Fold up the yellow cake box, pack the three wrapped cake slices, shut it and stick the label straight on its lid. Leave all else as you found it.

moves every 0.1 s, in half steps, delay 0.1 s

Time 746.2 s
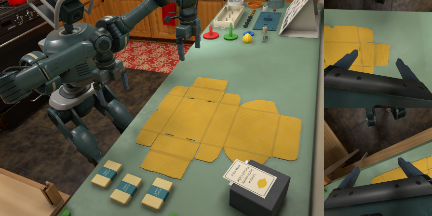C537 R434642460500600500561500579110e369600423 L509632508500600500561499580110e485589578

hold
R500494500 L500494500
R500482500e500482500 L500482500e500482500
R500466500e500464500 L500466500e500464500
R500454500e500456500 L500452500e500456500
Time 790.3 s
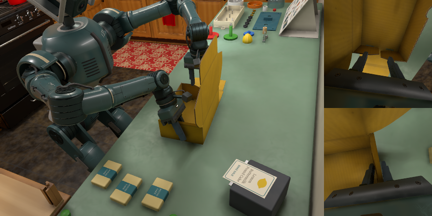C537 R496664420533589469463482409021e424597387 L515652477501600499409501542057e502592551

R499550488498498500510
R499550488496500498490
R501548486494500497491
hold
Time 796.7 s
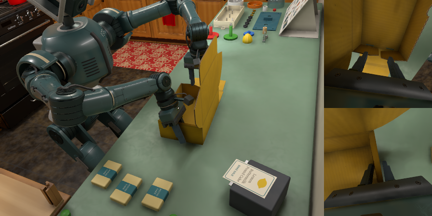C537 R495666419529591471464482408027e424598387 L515652477501600499409501542058e502592551

R508516497510500483500 L484484538502480502460
R508516499510500485500 L473474573502458502460
R506518499505500487500 L476484599500434502460
R506518495 L487502608500416502461
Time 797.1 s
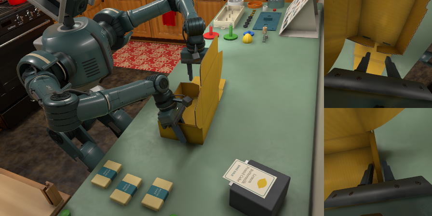C537 R496666420534592480463493407027e420600384 L512648486501600500404500527039e501589560

L505514602500408502500
L522522590502406500500
L546534570502406502500e482516554
L570544553500404502500e491514527
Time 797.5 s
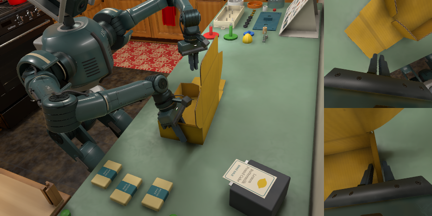C537 R496665421536591480463494407027e420600383 L512650508501600500408500461003e496591581

L587550541500404500500
L588552533500412500500
L556556518500446500500
L521558504
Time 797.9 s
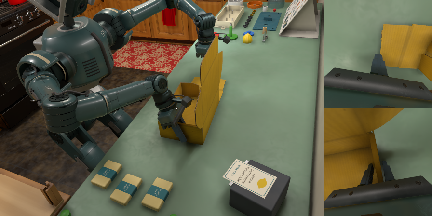C537 R496665420536591480463494407027e420600383 L526659518500600500449500414000e495595585

R501520494499500494500 L502546496
L500530496
L502516498
L502508500
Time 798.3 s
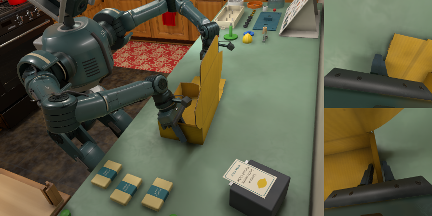C537 R496665420536591481463495407027e420600383 L531670519500600500463500407000e496599584

hold
hold
L493506491
L486506483502498500500
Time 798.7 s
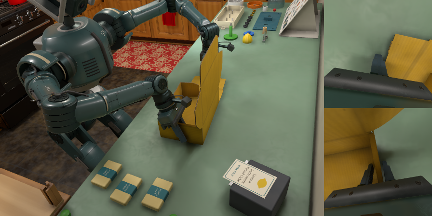C537 R496665420536591481463495407027e420600383 L531670519500600500463500407000e497599584

L486506479
L490506481500500502500
L492506485
L495504488
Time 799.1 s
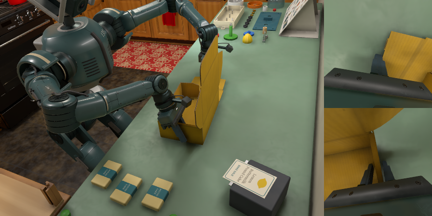C537 R496665420536591481463495407027e420600383 L529670517501600501464501407000e497599582

L495494488
L495482488
L495468486e498482498
L494460483e499478492
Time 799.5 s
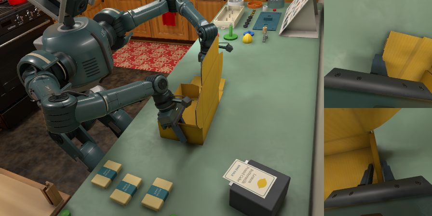C537 R496665420535592481463495407027e419600383 L528668516501600501464501407000e497598582

L492458477
L489458471
L486462463
L486468463
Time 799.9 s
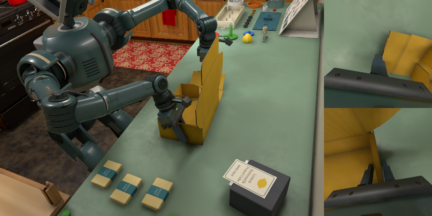C537 R496665420535592481463495407027e419600383 L527660513501600501464501407000e497594580

L499488494492500503500
L513510531488500505500
L519554546486500505500
L518588538486500505500
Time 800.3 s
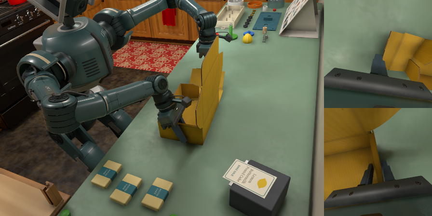C537 R496665420535592481463495407027e420600383 L527657513499600497464496407000e496594582

L507568511488500505500
L497524486490500503500
L494484477488500503500
L494466479486500505500e495488507
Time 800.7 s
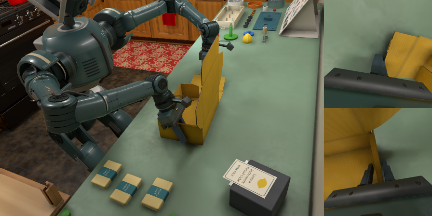C537 R496665420535592481463495407027e419600383 L529669517495599488464487408000e495601587

L494460479486500505500
L491464475486500505500
R504520496 L489470469483500508500
L486476463479500508500
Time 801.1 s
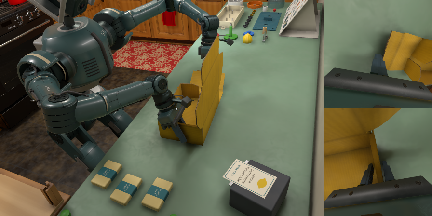C537 R496665420535592481463495407027e420600383 L527661512492597477465476410000e494599588

L483486450473500509500
L480498440467498508500
L485518457472496505500
L494532479480498502500
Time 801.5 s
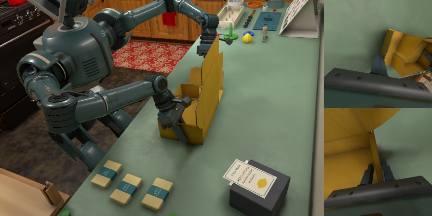C537 R496665420536591481463495407027e419600383 L523657503487591461466459415000e494602590

L499538490488498499500
L502534496492498499500
L499508492494498499500
L497482486494498499514
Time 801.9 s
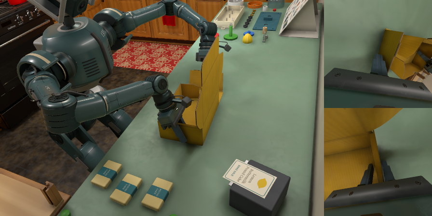C537 R496665420536591481463495407027e419600383 L522664500487585449469447421000e493606592

L496468482492496497500
L496470480488496497525
L494472477486494497500
L491476473488494497521
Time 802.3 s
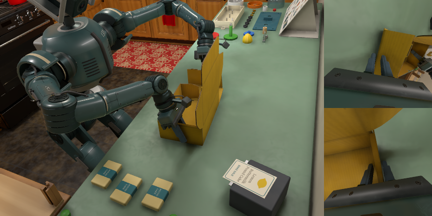C537 R496665420536591481463495407027e419600383 L521658497490581443470443424021e492606594

L490478467494496497500
L488482461495494494519e508480483
L487490455497492492500e508482485
L487496457497494492500e510492483
